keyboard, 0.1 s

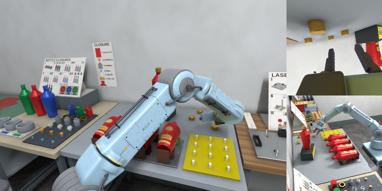R 319 434 799, -11 55 83, -99 -1 -12, 47. Base. Camera 500, -3 34 94, 100 8 0

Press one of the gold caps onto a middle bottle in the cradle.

> d14 f6 s1 i1 e3
